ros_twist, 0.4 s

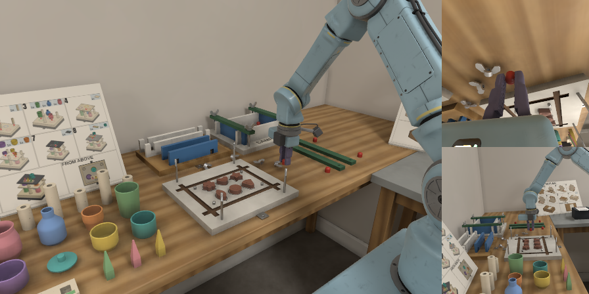R 547 -131 843, 0 0 -100, -98 17 0, 15. Camera -42 525 1251, 75 -53 -39, -58 -82 -1

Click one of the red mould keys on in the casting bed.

twist: {linear: {x: -0.078, y: 0.222, z: 0.018}, angular: {x: -0.01, y: -0.01, z: 0.33}}
gripper: {position: 0.000}
